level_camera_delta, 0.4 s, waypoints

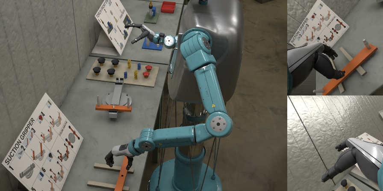R -64 1067 1864, -95 9 -30, -31 -38 87, 96, tips 15 -12 123, 21 106 124, 4 106 125. L -88 1247 1073, -9 99 -4, 96 8 -26, 55, tips 15 -11 124, 24 -82 126, 7 -82 126. Base. Camera 2167, 1 63 78, 100 -1 0

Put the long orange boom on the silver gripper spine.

R500500500 L510512485505492491501i500500500m500499500
